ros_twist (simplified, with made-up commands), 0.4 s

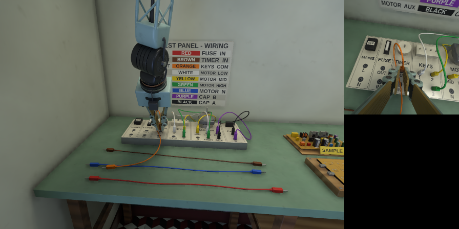R 475 -737 75, 0 -50 -87, -100 0 0, 11. Base. Camera 361 2 416, 7 -93 -36, -100 -8 1

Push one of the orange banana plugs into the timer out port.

twist: {linear: {x: 0.000, y: -0.001, z: -0.012}, angular: {x: 0.00, y: 0.00, z: 0.00}}
gripper: {position: 0.000}
cmd_vel: {linear: {x: 0.000, y: 0.000}, angular: {z: 0.000}}
